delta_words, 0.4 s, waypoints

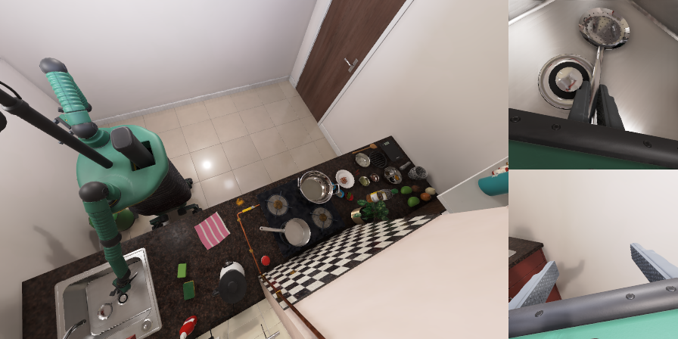R -1162 1132 634, -59 23 -77, -81 -11 58, 110. L -770 1614 -329, -36 76 -54, -83 0 56, 12. Base. Camera 2321, 11 92 38, 99 -12 0

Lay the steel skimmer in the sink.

R away 1 L tipaway 0 open 30 B501500500
